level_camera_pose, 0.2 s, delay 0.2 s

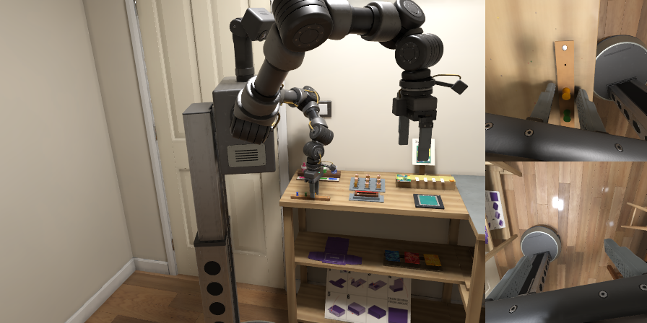R 365 277 834, 0 100 0, -5 0 -100, 110. L 275 732 1631, 0 100 0, -56 0 -83, 33. Base. Camera 1611, -3 32 95, 100 8 0
R591569459500600500495500400110 L569683658500600500444500417033 B500500500

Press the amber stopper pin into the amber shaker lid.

L569683658500600500444500417000
